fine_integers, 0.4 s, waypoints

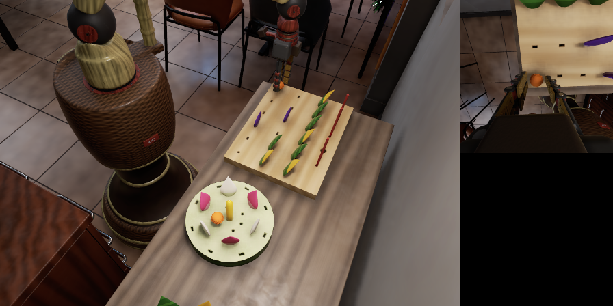R 388 437 886, -1 0 -100, 35 -94 0, 43. Base. Camera 935 -266 1640, -46 39 -80, 66 75 -1
38769,43654,88591,30874,5602,-94,4262,0,0,0

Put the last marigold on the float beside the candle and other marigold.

38724,43596,88314,30946,5618,54,2859,13,8,0
